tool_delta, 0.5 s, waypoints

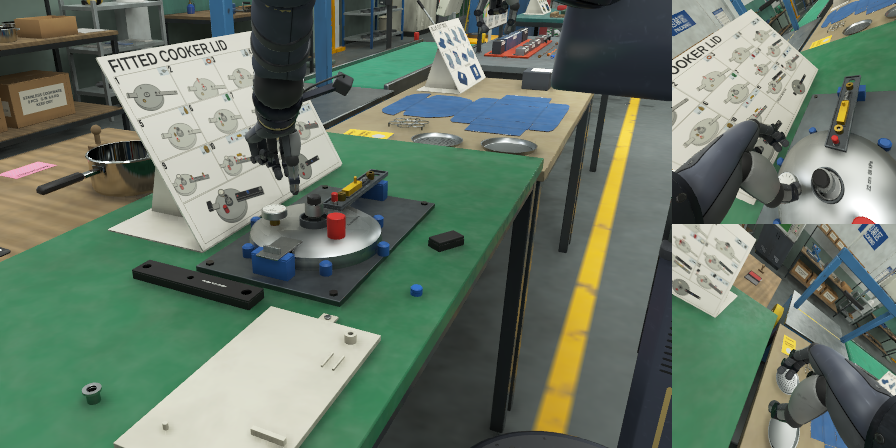R 375 145 1499, 0 100 0, -82 0 58, 40, tips 15 19 124, 24 75 125, 6 74 125, -10 40 66, -21 39 60. L -84 337 982, 10 99 11, 34 7 -94, 55, tips 15 -12 124, 24 -81 125, 7 -82 126, -10 -40 66, -21 -39 59. Camera 457, 0 39 92, 100 1 0

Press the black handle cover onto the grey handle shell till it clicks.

R500500500500500500501t500500500r500500499l500500500 L370577512491493565500t500500500i500500500m500500500r500500500l500500500
